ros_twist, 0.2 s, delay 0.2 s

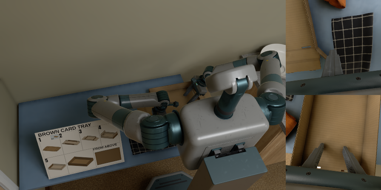R 548 -155 18, 0 38 -92, 100 1 0, 60. L 393 94 67, 1 0 -100, -100 -1 -1, 0. Base. Camera -386 438 1550, 55 -17 -82, -24 -97 4

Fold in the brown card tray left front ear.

right_twist: {linear: {x: 0.000, y: 0.000, z: 0.000}, angular: {x: 0.00, y: 0.00, z: 0.00}}
right_gripper: {position: 0.060}
left_twist: {linear: {x: 0.011, y: 0.005, z: -0.054}, angular: {x: 0.00, y: 0.05, z: 0.00}}
left_gripper: {position: 0.000}
cmd_vel: {linear: {x: 0.000, y: 0.000}, angular: {z: 0.00}}
